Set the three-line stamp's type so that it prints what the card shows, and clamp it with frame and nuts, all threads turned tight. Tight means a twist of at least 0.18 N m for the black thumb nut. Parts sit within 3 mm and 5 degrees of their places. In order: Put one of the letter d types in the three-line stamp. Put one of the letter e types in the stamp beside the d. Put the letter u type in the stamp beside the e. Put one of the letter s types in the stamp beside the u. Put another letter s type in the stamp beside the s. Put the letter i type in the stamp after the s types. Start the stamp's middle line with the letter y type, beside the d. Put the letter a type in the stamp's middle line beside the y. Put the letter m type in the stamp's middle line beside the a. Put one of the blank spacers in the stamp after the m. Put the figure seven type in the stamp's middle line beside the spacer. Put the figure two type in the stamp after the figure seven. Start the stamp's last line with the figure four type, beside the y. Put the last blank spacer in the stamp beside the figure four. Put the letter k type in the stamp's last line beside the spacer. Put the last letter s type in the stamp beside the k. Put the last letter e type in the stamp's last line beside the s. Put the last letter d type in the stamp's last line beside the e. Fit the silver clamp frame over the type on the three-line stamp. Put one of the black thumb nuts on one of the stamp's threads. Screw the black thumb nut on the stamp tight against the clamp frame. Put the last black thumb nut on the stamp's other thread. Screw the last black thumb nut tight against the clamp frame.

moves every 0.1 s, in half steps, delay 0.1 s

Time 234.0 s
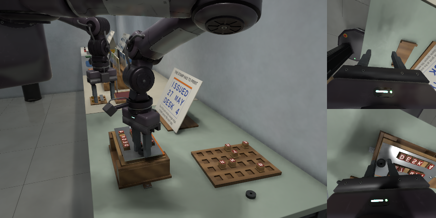C521 R484593400500600500424500565034e522495344 L437583488500600500584500554060e371488509

R499498497500390500500
R498500499500390500500
R498500499500390500500
R500498500500390500500e503482511
R501498498500388500500
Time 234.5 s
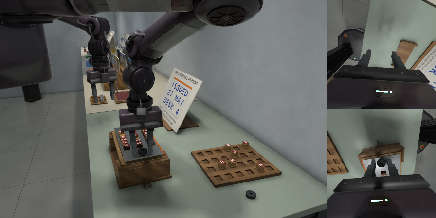C521 R484593400500600500406500467034e522492345 L437583488500600500584500554060e371488509

R498500499500390500500
R498500499500390500500
R499498497500398500500
R499498497500436500500
hold
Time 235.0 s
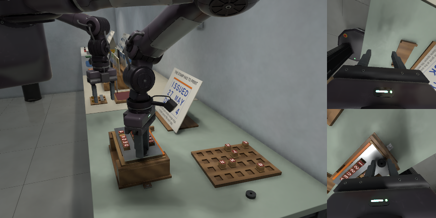C521 R484593400500600500481500402034e522488347 L437583488500600500584500554060e371488509

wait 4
R499500497
hold
hold
hold
R500500500500500500466
hold
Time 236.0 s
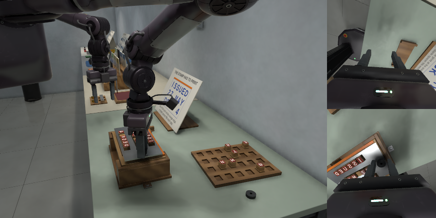C521 R484593399500600500490500400034e522488347 L437583488500600500584500554060e371488509

R499498497
hold
hold
hold
R498498499500524500500e500496506
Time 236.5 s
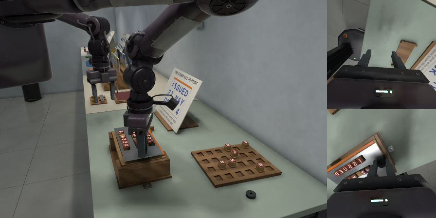C521 R484593399500600500490500400023e522488347 L437583488500600500584500554060e371488509

R498498499500570500500
R498498499500600500500
R498498499500608500500
R498498499500610500500
R498498499500612500500e499508497
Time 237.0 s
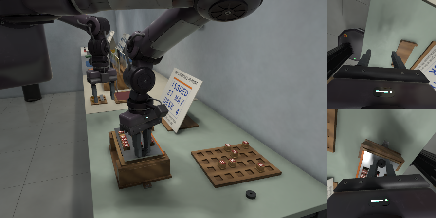C521 R484593399500600500424500435023e522490346 L437583488500600500584500554060e371488508

R500498500501612498500
R500498500500610500500
R500498500500594500500
R500498500501564498500
R500498500500544500500e501496504
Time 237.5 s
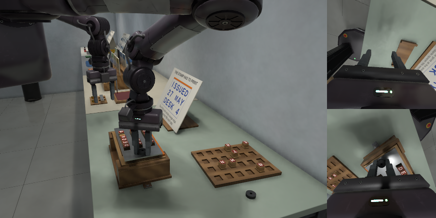C521 R484593399500600500403500526023e522494344 L437583488500600500584500554060e371488509

R500498500500536500500
R500498500500536500500
R500498500500536500500
R500498500500536500500
R500498500500536500500
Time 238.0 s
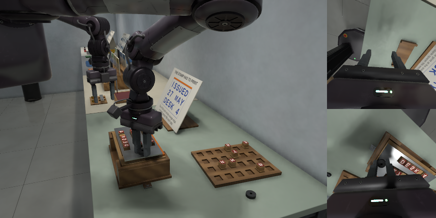C521 R484593399500600500418500558023e522494344 L437583488500600500584500554060e371488509

R500498500500536500500
R501498498500536500500
R501498498500536500500
R501498498500536500500
R501498498500554500500
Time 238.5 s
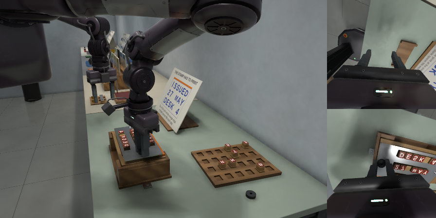C521 R484593399500600500443500582023e522495343 L437583488500600500584500554060e371488509

R501498498500584500500e497506501
R501498498500586500500
R501498498500562500500
R501498498500544500500
R501498498500538500500
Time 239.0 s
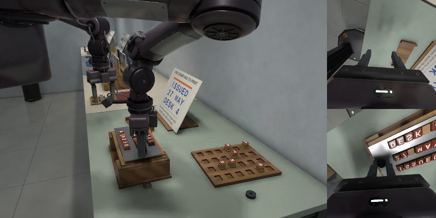C521 R484593400500600500504500600023e522497342 L437583488500600500584500554060e371488509

R501498498500536500500
R501498498500536500500e501494504
R501498498500536500500
R501498498500536500500
R501498498500536500500
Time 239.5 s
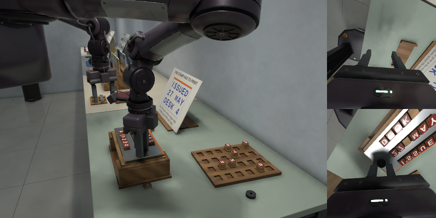C521 R484593400500600500538500592023e522497343 L437583488500600500584500554060e371488509

R501498498500536500500
R501498496500536500500
R501498496500536500500
R501498498500554500500
R501498498500584500500
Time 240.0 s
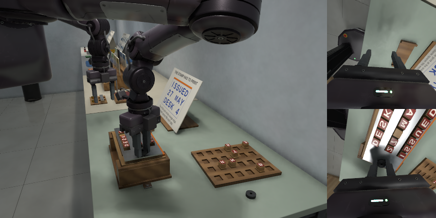C521 R484593400500600500569500572023e521498342 L437583488500600500584500554060e371488509

R501498498500602500500
R501498498500608500500e501502498
R499498497500610500500
R499498497500612500500
R499498497500610500500
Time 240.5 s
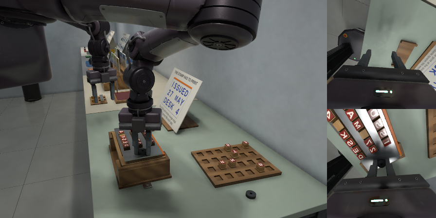C521 R484593400500600500598500482023e521500341 L437583488500600500584500554060e371488509

R499498497500610500500e501502498
R499498497500586500500
R499498497500540500500
R499498497500510500500
hold
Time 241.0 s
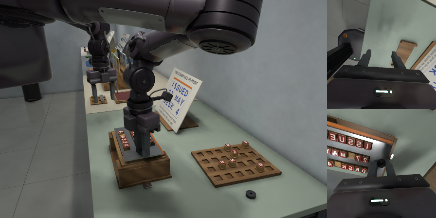C521 R484593399500600500563500423023e521502340 L437583488500600500584500554060e371488509

hold
R499498497500500500511
hold
hold
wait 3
R498498499500474500500
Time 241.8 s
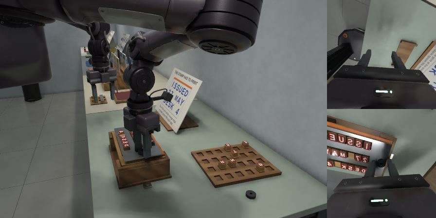C521 R484593399500600500563500422034e521502340 L437583488500600500584500554060e371488509

R498498499500430500500
R498500499500400500500
R498500499500390500500e502492507
R498498499500388500500
R498498499500390500500
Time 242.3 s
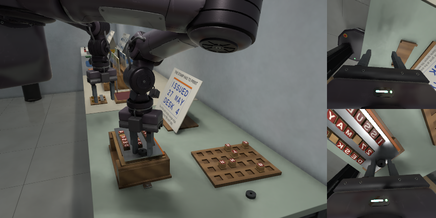C521 R484593399500600500598500478034e521501341 L437583488500600500584500554060e371488508

R498500499500390500500e502492507
R499500497500390500500
R499498497500390500500
R499498497500390500500e503488505
R499500497500388500500
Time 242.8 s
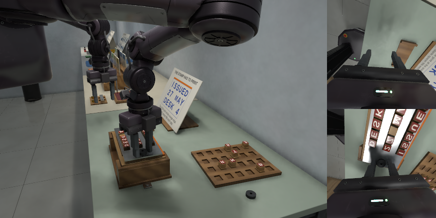C521 R484593399500600500567500574034e521499342 L437583488500600500584500554060e371488509

R500498500500390500500
R498498499500390500500e504486508
R498498499503390499500
R498500499501390498500
R498500499500390500500
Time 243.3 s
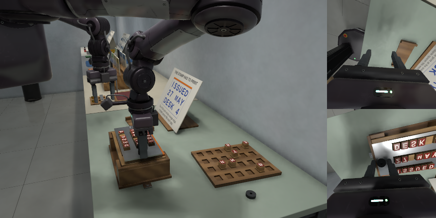C521 R484593399500600500468500595034e522496343 L437583488500600500584500554060e371488509

R501498498500390500500e501488504
R501498498500390500500
R498498499500390500500
R498500499500390500500e503486509
R499500497500388500500
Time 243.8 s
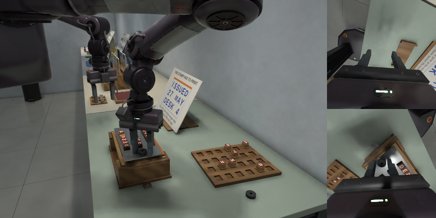C521 R484593399500600500402500519034e522493344 L437583488500600500584500554060e371488509

R498498499500390500500
R498498499500390500500
R499500497500390500500
R499500497500390500500e503486511
R498498499500390500500
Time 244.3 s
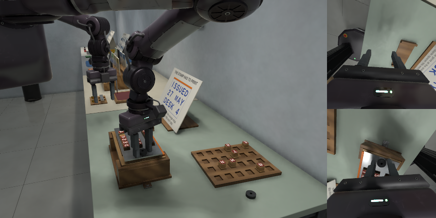C521 R484593399500600500435500424034e522491346 L437583488500600500584500554060e371488509

R500498500500414500500
R501498498500460500500
R499500497
R497500497500500500500
hold
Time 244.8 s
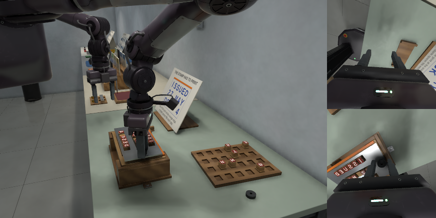C521 R484593399500600500490500401034e522488347 L437583488500600500584500554060e371488509

R498498499500500500466
hold
hold
hold
hold
hold
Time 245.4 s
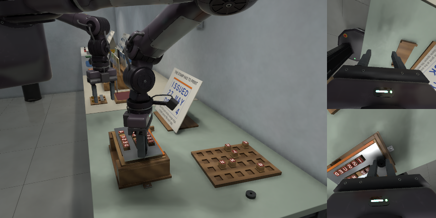C521 R484593399500600500490500401023e522488347 L437583488500600500584500554060e371488509

R498500499500526500500
R498500499500570500500
R498500499500600500500e501510498
R498500499500610500500
R500500500500610500500
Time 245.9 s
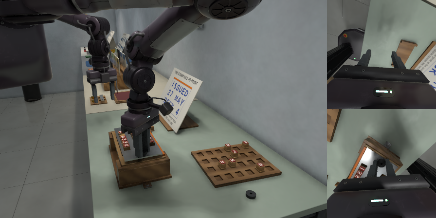C521 R484593399500600500439500421023e522490347 L437583488500600500584500554060e371488509

R500500500500612500500e499512496
R498500499500612500500
R498500499500610500500
R500500500500610500500e501506498
R500500500500610500500
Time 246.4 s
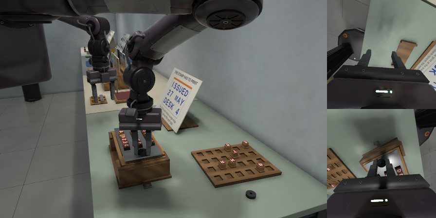C521 R484593399500600500401500515023e522493344 L437583488500600500584500554060e371488509

R500500500500610500500
R500500500500612500500
R500500500500612500500e498510499
R500500500500610500500
R500500500500610500500
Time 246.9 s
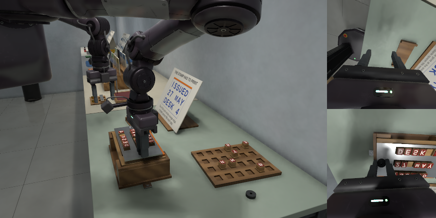C521 R484593399500600500465500594023e522496343 L437583488500600500584500554060e371488509

R500500500501610498500e501508498
R501500498501610498500
R501500498500612500500
R501500498500612500500e497506501
R501500498500610500500
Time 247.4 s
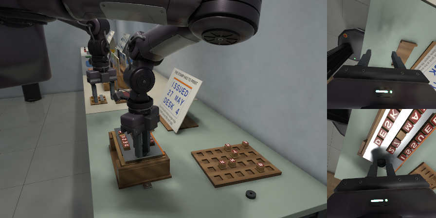C521 R484593399500600500565500576023e521499342 L437583488500600500584500554060e371488509

R501500498500610500500
R499500497500610500500
R499500497500610500500e498508499
R499500497500612500500
R499500497500610500500
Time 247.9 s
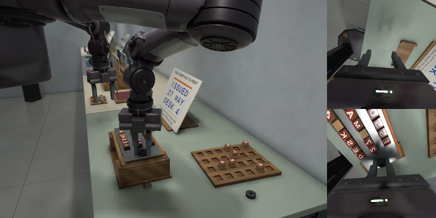C521 R484593399500600500598500482023e521501341 L437583488500600500584500554060e371488509

R499500497500610500500e497508501
R499500497500586500500
R498500499500540500500
R498500499500510500500
hold
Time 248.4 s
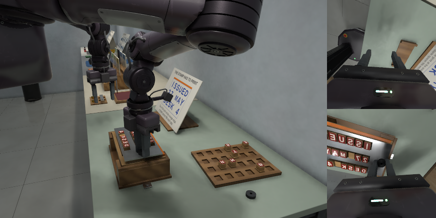C521 R484593399500600500563500422023e521503340 L437583488500600500584500554060e371488509

hold
R499500497500500500511
hold
hold
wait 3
R498498499500474500500
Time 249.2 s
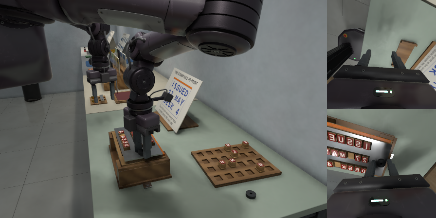C521 R484593399500600500562500422034e521503340 L437583488500600500584500554060e371488509

R498498499500430500500
R500498500500400500500e504486508
R500498500500390500500
R498498499501390498500
R498500499500390500500
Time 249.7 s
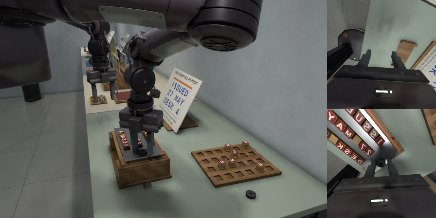C521 R484593399500600500597500478034e521501341 L437583488500600500584500554060e371488509

R498500499500390500500e503492505
R499498497500390500500
R499498497500390500500
R498500499500390500500e504488508
R498500499500390500500
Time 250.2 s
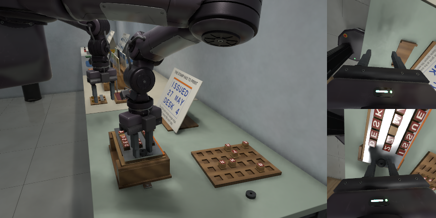C521 R484593399500600500568500574034e521499342 L437583488500600500584500554060e371488509

R500498500501388498500
R499498497500390500500
R499498497500390500500e502486507
R498500499500390500500
R498498499500390500500
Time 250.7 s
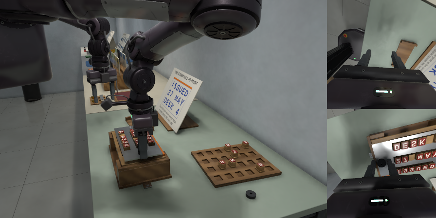C521 R484593399500600500469500595034e522496343 L437583488500600500584500554060e371488509

R498498499500390500500
R498500499502388501500e501488503
R499500497500388500500
R499498497500390500500
R498498499500390500500e504486508
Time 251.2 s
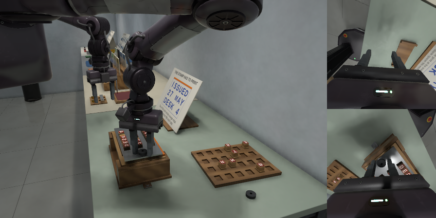C521 R484593399500600500402500519034e522493345 L437583488500600500584500554060e371488509

R500498500500390500500
R499500497500390500500
R499500497500390500500
R499498497500390500500e503486511
R500498500500390500500
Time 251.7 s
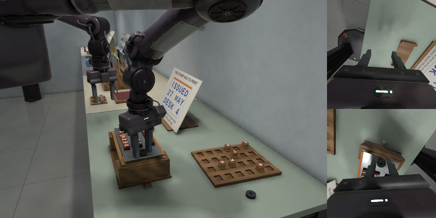C521 R484593399500600500435500424034e522491346 L437583488500600500584500554060e371488509

R500500500500416500500
R498500499500460500500
hold
R499498497
hold
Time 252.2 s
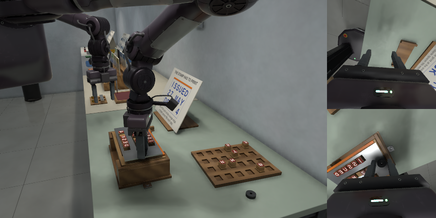C521 R484593400500600500489500401034e522488348 L437583488500600500584500554060e371488509

R498498499500500500466
R498500499
hold
hold
hold
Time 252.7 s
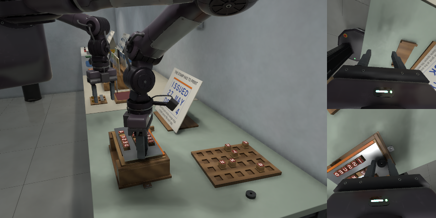C521 R484593400500600500489500401028e522488348 L437583488500600500584500554060e371488509

hold
hold
hold
R498498499500526500500
R498498499500570500500e500504500
R498498499500600500500
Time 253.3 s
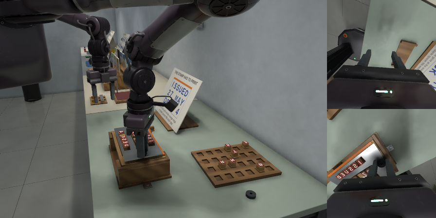C521 R484593399500600500474500403023e522489347 L437583488500600500584500554060e371488509

R498498499500610500500
R498498499500610500500
R498498499500610500500e499510497
R500498500500610500500
R500498500500610500500
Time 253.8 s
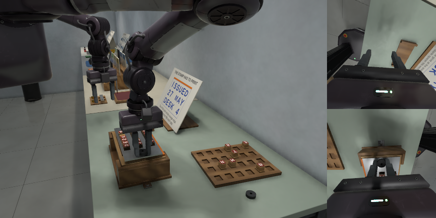C521 R484593399500600500404500474023e522492346 L437583488500600500584500554060e371488509

R498498499500610500500e498508499
R500498500500610500500
R500498500500612500500
R500498500501612498500
R501498498501610498500e501504498
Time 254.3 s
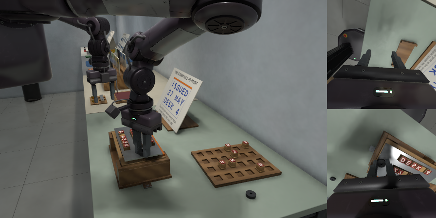C521 R484594399500600500430500571023e522495344 L437583488500600500584500554060e371488509

R501498498500610500500
R501498498500610500500
R501498498500610500500
R500498500500610500500
R501498498500612500500e498506499
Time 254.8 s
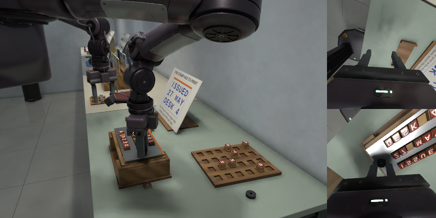C521 R484594399500600500527500596023e522498342 L437583488500600500584500554060e371488509

R501498498500612500500
R501498498500610500500
R501498498500610500500
R499498497500610500500e500502500
R499498497500610500500
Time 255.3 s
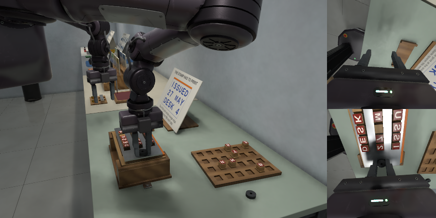C521 R484594399500600500597500524023e521501341 L437583488500600500584500554060e371488509

R498498499500610500500
R499498497500612500500
R498498499500612500500
R498498499500584500500e499504502
R500498500500540500500
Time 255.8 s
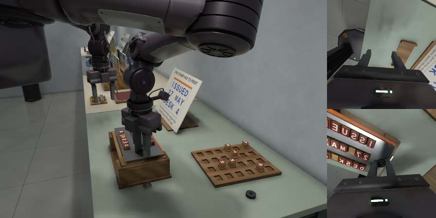C521 R484594399500600500570500429023e521503340 L437583488500600500584500554060e371488509

hold
hold
R498498499500500500511
hold
hold
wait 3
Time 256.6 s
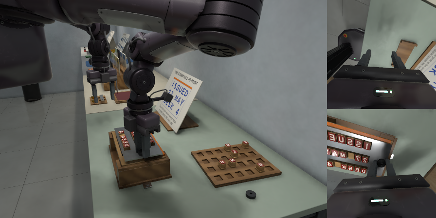C521 R484594399500600500563500422032e521503340 L437583488500600500584500554060e371488508

R499500497500492500500
R499500497500454500500
R499500497500412500500
R500500500500392500500e503488509
R500498500501390498500
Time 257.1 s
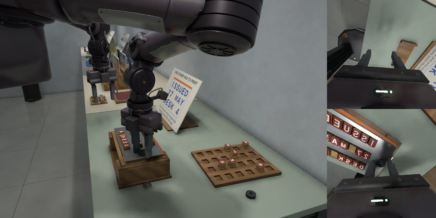C521 R484594399500600500586500449034e521502340 L437583488500600500584500554060e371488509

R498500499501390498500
R498500499500390500500
R499498497500390500500e502486507
R499498497500390500500
R498500499500390500500
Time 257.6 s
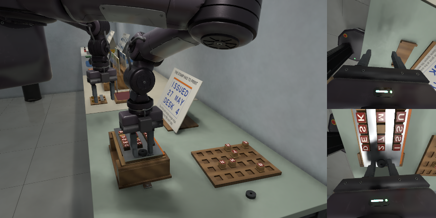C521 R484594399500600500587500549034e521499341 L437583488500600500584500554060e371488509

R499500497500390500500
R498498499500388500500
R498498499500388500500e503486509
R498500499501390498500
R498500499501390498500
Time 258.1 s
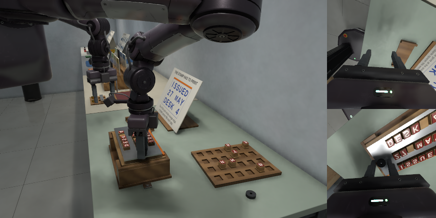C521 R484594399500600500500500600034e522497343 L437583488500600500584500554060e371488509

R499498497500390500500
R499500497500390500500e503486505
R499500497500390500500
R499498497500388500500
R498498499500390500500
